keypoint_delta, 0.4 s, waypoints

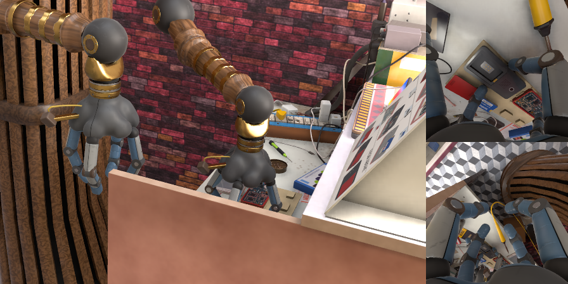R -174 565 1027, 0 100 0, 21 0 98, 50, tips 0 -35 179, 35 0 178, 0 34 179, -34 0 179. L 125 714 1159, 0 100 1, -93 0 37, 65, tips 0 42 174, 142 0 161, 0 -43 174, -146 0 158. Base. Camera 739, 3 41 91, 100 -8 0

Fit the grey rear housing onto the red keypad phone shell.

R500500500501500504499500495i499501500m500500499r500500500 L499505500497499500505499497t500500500i504500497m500500500r500500500 B500500500
